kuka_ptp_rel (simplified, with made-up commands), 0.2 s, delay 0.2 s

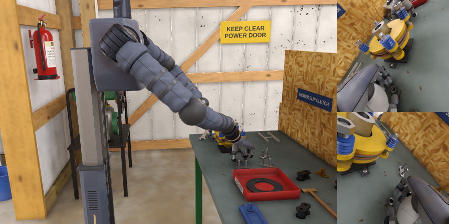R joints 47 12 -86 67 22 -42 52, 546 32 7, -1 0 -100, 89 45 -1, 17, tips 17 24 107, 17 69 108, 7 44 74, -10 41 66, -21 39 60. L joints 49 59 -97 80 107 -10 -43, 476 329 2, 1 0 -100, -76 64 0, 17, tips 17 -24 106, 17 -69 108, 6 -43 74, -10 -41 66, -22 -39 59. Torso joints 925. Base. Camera 254 -1214 553, -3 97 -24, 100 2 -3

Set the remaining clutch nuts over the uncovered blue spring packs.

R: PTP_REL {A1 0.02, A2 -0.11, A3 -0.02, A4 -0.11, A5 0.02, A6 -0.03, A7 -0.01}
R: GRIP(18.0)
L: PTP_REL {A1 -0.23, A2 0.00, A3 0.34, A4 -0.13, A5 0.31, A6 -0.15, A7 -0.44}
L: GRIP(17.4)
